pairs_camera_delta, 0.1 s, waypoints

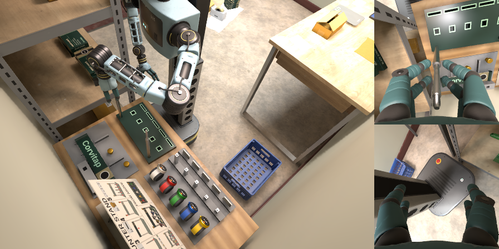R -272 -306 1679, 23 88 41, -92 5 40, 112, tips 19 -66 131, 19 66 131, -19 66 131, -19 -66 131. L -327 -123 1023, -9 52 85, 45 78 -43, 20, tips 19 18 131, 19 -18 131, -19 -18 131, -19 18 131. Base. Camera 1880, 9 -52 -85

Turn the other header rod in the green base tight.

R: position x=+0 y=+0 z=+0 rotation rx=-0.5 ry=-0.7 rz=+0.0 thumb thumb_x=+0 thumb_y=+0 thumb_z=+0 index index_x=+0 index_y=+0 index_z=+0 middle middle_x=+0 middle_y=+0 middle_z=+0 ring ring_x=+0 ring_y=+0 ring_z=+0 | L: position x=+9 y=+8 z=-4 rotation rx=+3.6 ry=-20.5 rz=-33.3 grip=+1 thumb thumb_x=+0 thumb_y=-1 thumb_z=+0 index index_x=+0 index_y=+0 index_z=+0 middle middle_x=+0 middle_y=+0 middle_z=+0 ring ring_x=+0 ring_y=+0 ring_z=+0 | base forward=+0 left=+0 turn_left=+0.0
